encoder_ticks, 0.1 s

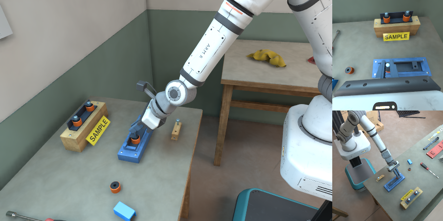R joints -28 34 115 -138 17 -30, 639 257 102, 69 15 -71, 21 -98 0, 11. Torso joints 514. Camera 289 716 599, 35 -71 -61, -91 -42 -4
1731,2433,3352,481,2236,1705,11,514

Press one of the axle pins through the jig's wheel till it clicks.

1732,2450,3351,448,2247,1740,0,514
